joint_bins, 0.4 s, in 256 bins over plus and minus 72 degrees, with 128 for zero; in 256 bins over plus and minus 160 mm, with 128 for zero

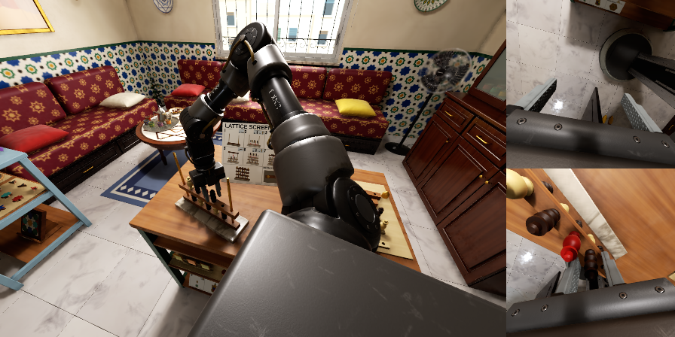R joints -53 137 21 112 -44 19 -4, 440 -407 928, -12 7 -99, -50 -87 0, 36. L joints 140 8 -122 129 -42 25 130, 376 87 1078, 0 0 -100, -97 -22 0, 110. Torso joints 737. Base. Head -62 40. Camera 91 -75 1442, 36 -68 -64, -88 -47 0

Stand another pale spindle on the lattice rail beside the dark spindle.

146 127 124 130 119 143 122 84 128 128 128 128 128 128 128 255 128 128 128 128 128 128
